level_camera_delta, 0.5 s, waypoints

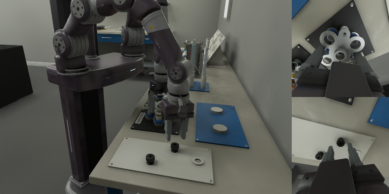R 102 384 614, 0 100 0, 98 0 20, 42. L 70 381 841, 0 100 0, -84 0 -54, 89. Base. Camera 447, 0 37 93, 100 -1 0

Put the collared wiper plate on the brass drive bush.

R501507501 L498506500500502501481 B500500500
